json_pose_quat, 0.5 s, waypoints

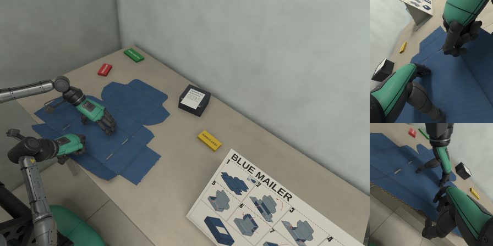R 336 -16 31, 8 -1 -100, 100 0 8, 28, tips 17 16 107, 16 76 107, 6 44 74, -10 40 66, -21 39 60. L 476 19 14, 6 -2 -100, -19 98 -3, 96, tips 15 15 121, 21 -106 124, 3 -108 125, -13 -107 122, -28 -104 102. Base. Camera 137 -512 775, 59 25 -76, 52 -84 13
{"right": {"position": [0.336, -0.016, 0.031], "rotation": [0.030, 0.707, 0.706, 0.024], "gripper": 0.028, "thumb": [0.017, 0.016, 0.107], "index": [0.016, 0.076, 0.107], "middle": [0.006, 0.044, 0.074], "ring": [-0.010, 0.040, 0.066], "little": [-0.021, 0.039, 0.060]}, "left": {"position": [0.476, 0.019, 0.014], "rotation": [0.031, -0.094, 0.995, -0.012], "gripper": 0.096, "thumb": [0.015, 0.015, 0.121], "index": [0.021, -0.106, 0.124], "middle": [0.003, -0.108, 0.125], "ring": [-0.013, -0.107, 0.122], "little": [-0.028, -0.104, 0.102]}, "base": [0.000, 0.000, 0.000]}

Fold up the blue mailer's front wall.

{"right": {"position": [0.348, -0.016, 0.041], "rotation": [0.029, 0.708, 0.706, 0.023], "gripper": 0.026, "thumb": [0.016, 0.018, 0.106], "middle": [0.006, 0.043, 0.073], "ring": [-0.010, 0.040, 0.067]}, "left": {"position": [0.475, 0.025, -0.010], "rotation": [0.020, -0.091, 0.996, 0.004], "gripper": 0.092, "thumb": [0.009, 0.006, 0.122], "middle": [0.004, -0.090, 0.129]}}
